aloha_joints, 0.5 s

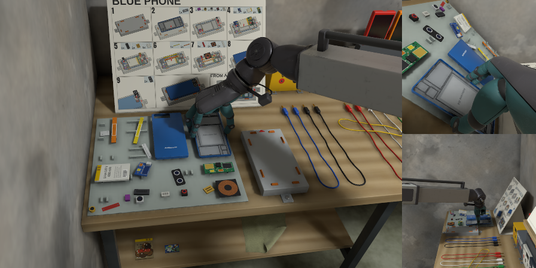R joints 30 79 298 33 -57 -67, 811 -336 26, 3 -5 -100, 92 39 0, 74, tips 15 2 122, 24 90 123, 6 91 123, -8 29 69, -17 30 60. Torso joints 680. Base. Camera 694 330 588, 15 -75 -65, -97 -25 6
[0.526, 1.371, 0.298, 0.579, -0.991, -1.176, 0.79, 0.015, 0.002, 0.122, 0.024, 0.090, 0.123, 0.006, 0.091, 0.123, -0.008, 0.029, 0.069, -0.017, 0.030, 0.060, 0.680, 0.000, 0.000, 0.000]

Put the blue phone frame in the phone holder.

[0.548, 1.409, 0.236, 0.573, -1.035, -1.173, 0.63, 0.015, 0.012, 0.123, 0.024, 0.084, 0.124, 0.006, 0.088, 0.123, -0.008, 0.029, 0.064, -0.017, 0.030, 0.058, 0.680, 0.000, 0.000, 0.000]
